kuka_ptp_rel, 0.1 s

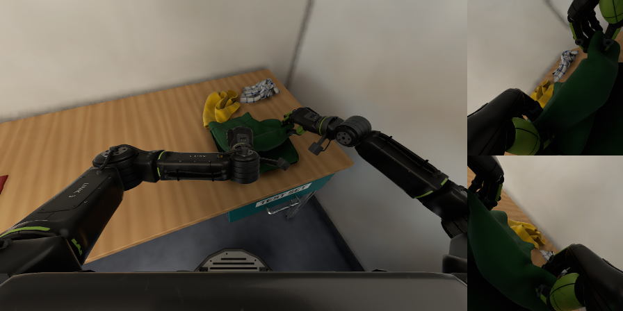R joints 37 55 -45 104 59 -33 -1, 552 -203 912, 37 18 -91, 71 58 40, 3, tips 18 43 122, 23 62 126, 5 60 125, -13 56 122, -27 56 109. L joints 60 12 -88 108 0 -98 81, 482 -30 904, 39 11 -92, -92 8 -38, 3, tips 17 -41 123, 20 -60 126, 3 -59 125, -13 -53 122, -28 -54 109. Torso joints 429. Base. Head 0 54. Camera 96 -2 1388, 58 0 -81, 0 -100 0

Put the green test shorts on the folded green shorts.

R: PTP_REL {A1 -1.85, A2 0.82, A3 0.32, A4 0.77, A5 -1.00, A6 1.91, A7 0.38}
R: GRIP(0.0)
L: PTP_REL {A1 -0.86, A2 -0.58, A3 -0.96, A4 -0.04, A5 -1.69, A6 -0.93, A7 0.95}
L: GRIP(0.0)
